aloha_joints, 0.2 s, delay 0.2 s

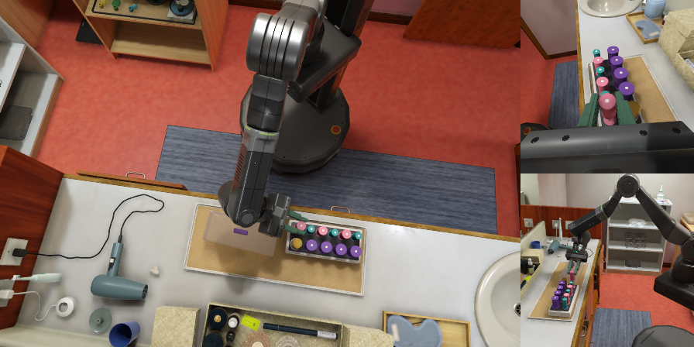R joints -32 59 66 60 71 61, 462 426 132, -43 70 -57, 85 53 0, 25. Torso joints 404. Camera 621 437 1073, -18 -21 -96, -74 67 0
[-0.559, 1.038, 1.149, 1.048, 1.234, 1.057, 0.23, 0.404]

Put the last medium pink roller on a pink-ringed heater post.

[-0.559, 1.075, 1.144, 1.059, 1.218, 1.027, 0.19, 0.404]
